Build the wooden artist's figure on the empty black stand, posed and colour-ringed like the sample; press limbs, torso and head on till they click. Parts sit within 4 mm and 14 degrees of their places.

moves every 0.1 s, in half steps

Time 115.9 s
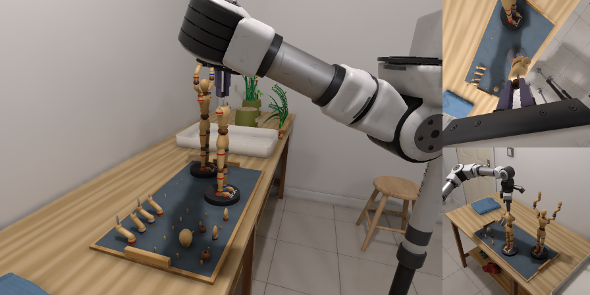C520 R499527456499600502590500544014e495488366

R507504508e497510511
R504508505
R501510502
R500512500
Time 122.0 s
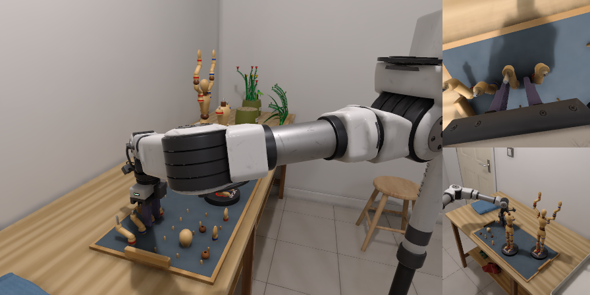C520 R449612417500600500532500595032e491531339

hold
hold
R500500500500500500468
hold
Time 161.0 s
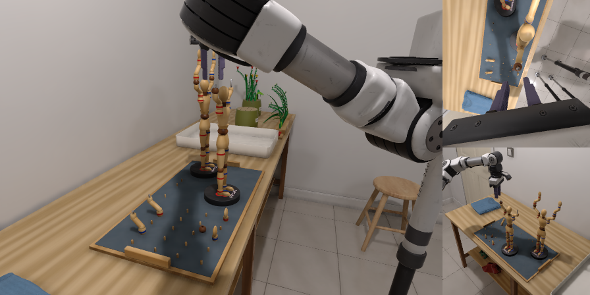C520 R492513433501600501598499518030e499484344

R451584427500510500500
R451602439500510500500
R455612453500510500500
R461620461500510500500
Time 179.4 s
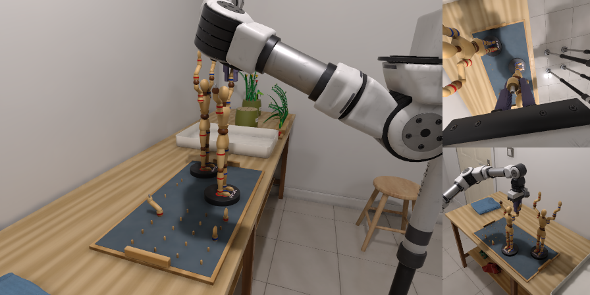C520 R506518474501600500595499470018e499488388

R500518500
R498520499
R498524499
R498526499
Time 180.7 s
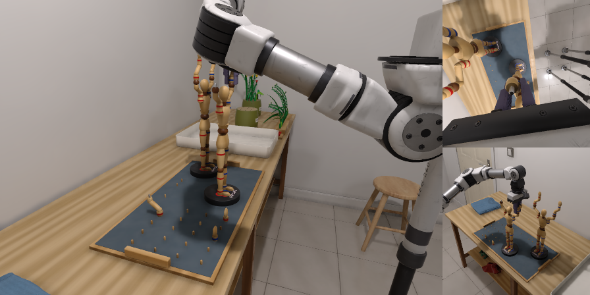C520 R506520474501600501595499470018e498489387

hold
R498502499498500501500
R500502500
hold
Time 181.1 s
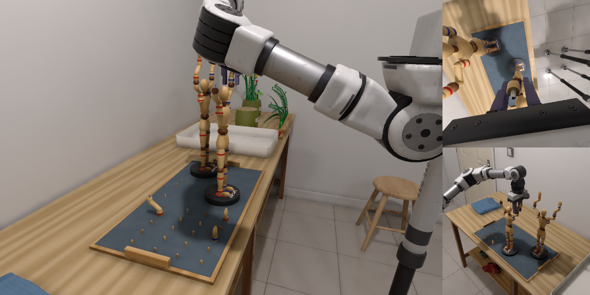C520 R506521474501600500595499470029e498489387

hold
R500494500
R500480500
R500462500
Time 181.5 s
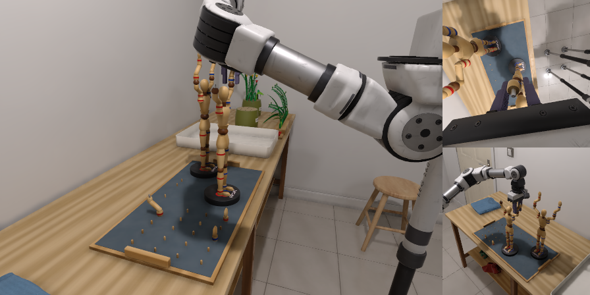C520 R506519474501600500595499470029e498488387

R500440500
R500428500
R500434500
R501452496500498500500
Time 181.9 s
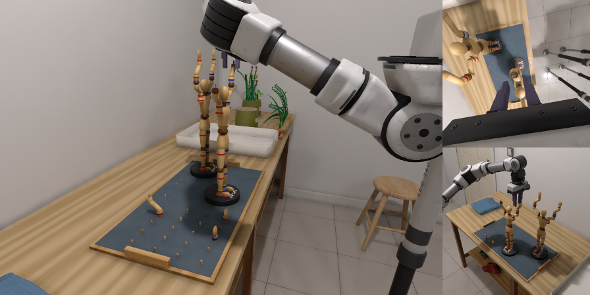C520 R506508474501600500595499470029e502482390

R508476477498492501500
R514496450498484501500
R520514419500478500500
R520528398500472500500
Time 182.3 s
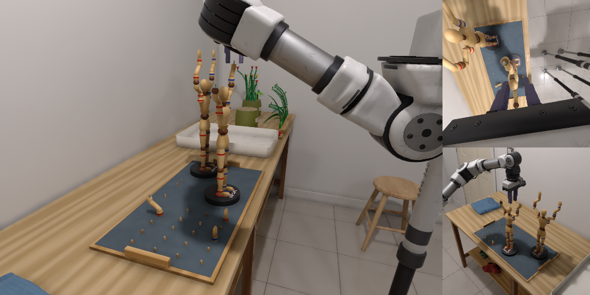C520 R509504465501600500598499479029e500480381

R515540387500466500500
R506548386500464500503
R494556389500462500500
R483562394500460500500
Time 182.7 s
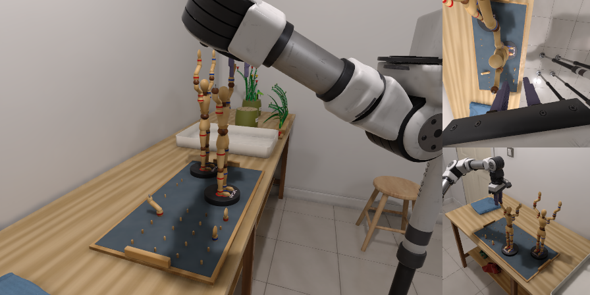C520 R510514443500600500600500503033e497483356

R471568402499458498500
R459570412498458499500
R444574425498458499500
R434576438500456500500
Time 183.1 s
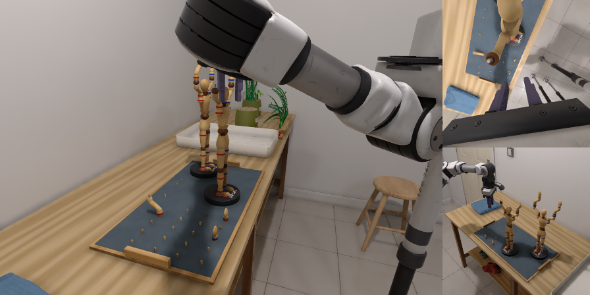C520 R502528425501600500595500532032e499489336

R424578454500456500500
R417576466500458500500
R409576483498458501500
R407578496500458500500
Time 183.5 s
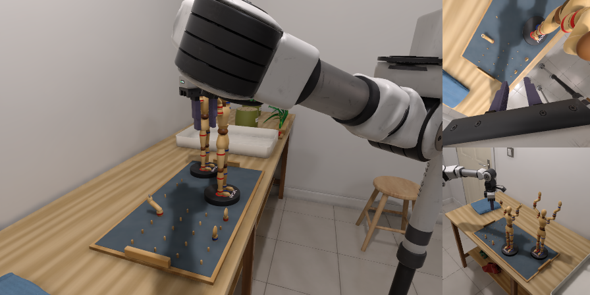C520 R488542417501600500583499556032e499496328

R407578511500458500500e479538521
R410580518501458502500e474544533
R412584528499460502500e473540543
R420592534499462502500e473544550
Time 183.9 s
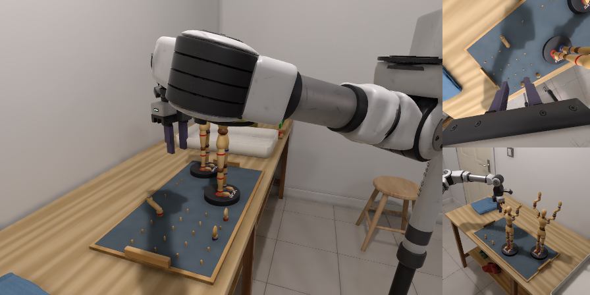C520 R467560419501600500560500580032e494504333

R432600537501464502500
R443608533501468502500
R458612527500472500500
R473606523500476500500
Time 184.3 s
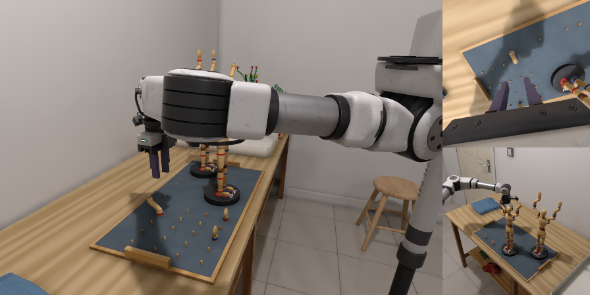C520 R455581425501600499541500591032e490515342

R487584514501482502500
R496558507501488502500
R499528502
hold
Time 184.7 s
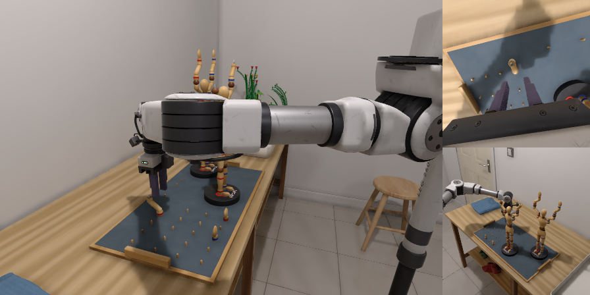C520 R453594427500600499532500595032e489521345

hold
hold
hold
R498516501
R498536501
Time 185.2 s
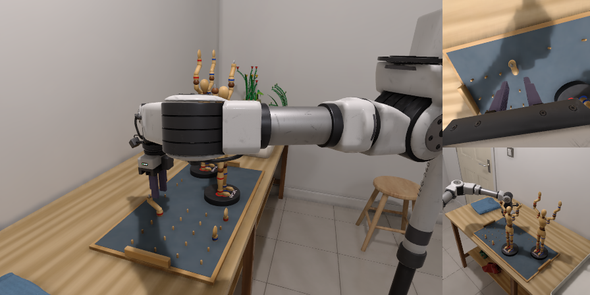C520 R453595427500600500532500595032e489521345

R498556501
R500564500502500499500
R500564500
R500554500
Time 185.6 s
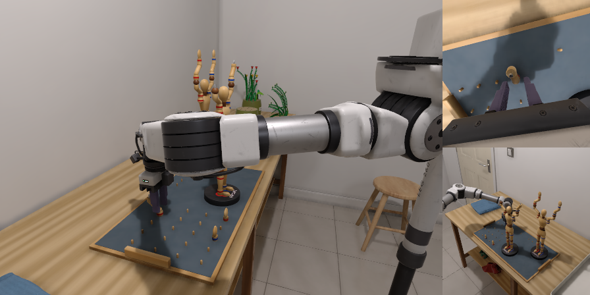C520 R452607427500600500532500595032e489528346

R501538502
R501522502
R500508500
hold
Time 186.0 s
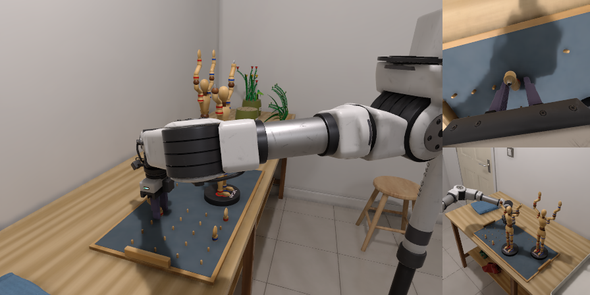C520 R452612427500600500532500595032e489531347

hold
R500500500500500500468
hold
hold
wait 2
